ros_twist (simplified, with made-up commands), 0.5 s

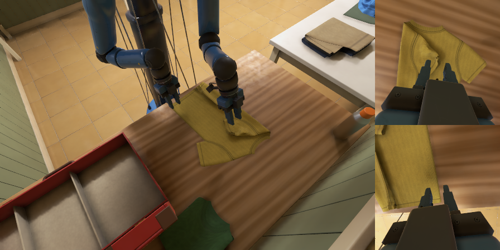R 292 -165 888, 31 3 -95, 0 -100 -4, 28. L 540 -45 918, 39 0 -92, 0 -100 0, 32. Base. Camera 755 -438 1574, -42 30 -86, 65 76 -5

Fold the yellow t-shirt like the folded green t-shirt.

right_twist: {linear: {x: -0.046, y: 0.012, z: -0.031}, angular: {x: 0.01, y: -0.02, z: 0.00}}
right_gripper: {position: 0.028}
left_twist: {linear: {x: 0.041, y: -0.185, z: -0.042}, angular: {x: 0.00, y: -0.01, z: 0.00}}
left_gripper: {position: 0.032}
cmd_vel: {linear: {x: 0.000, y: 0.000}, angular: {z: 0.000}}
